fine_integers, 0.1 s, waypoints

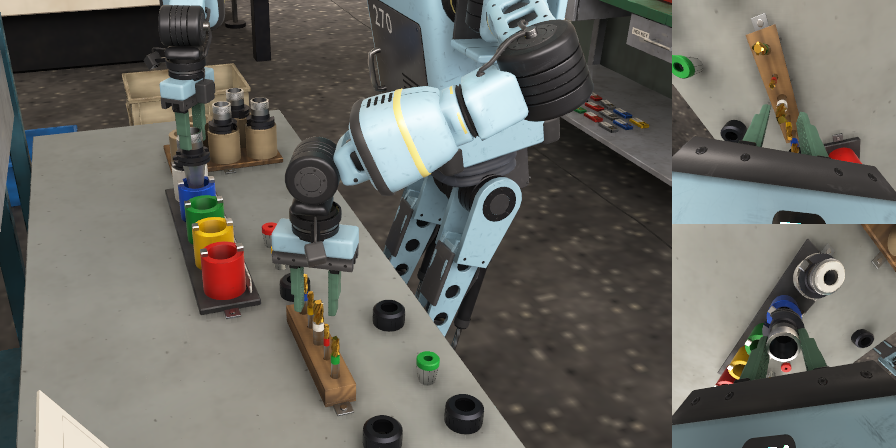R 484 -4 174, 1 0 -100, -64 -77 0, 40. L 391 474 97, 0 -1 -100, 87 -50 1, 38. Base. Camera 652 1359 727, -27 -83 -48, -95 31 0
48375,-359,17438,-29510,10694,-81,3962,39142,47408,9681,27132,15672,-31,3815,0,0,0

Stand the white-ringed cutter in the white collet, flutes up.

48375,-358,14638,-29515,10698,-78,3080,39044,47439,8281,27124,15670,-2,3815,38,-45,9
